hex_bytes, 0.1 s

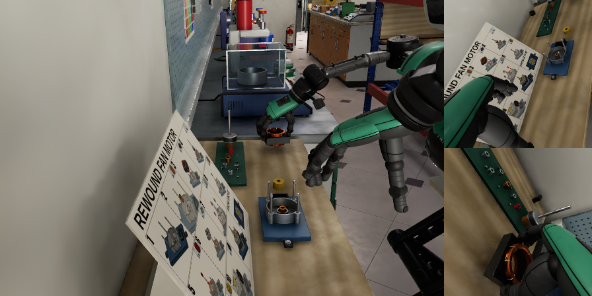R 160 450 1170, -4 95 30, -99 0 -13, 67, tips 16 7 124, 24 88 125, 6 88 125, -10 42 56, -22 42 51. L 183 268 477, -1 100 0, 69 1 -72, 96, tips 15 12 123, 21 -106 124, 4 -106 125, -13 -107 122, -28 -104 102. Base. Camera 1363, -1 39 92, 100 3 0

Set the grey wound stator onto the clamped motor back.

90984676E80780280E761800800800800800800800800800800800800800800800800800800800800800000800800800800800800800800800800800800800800800800800800
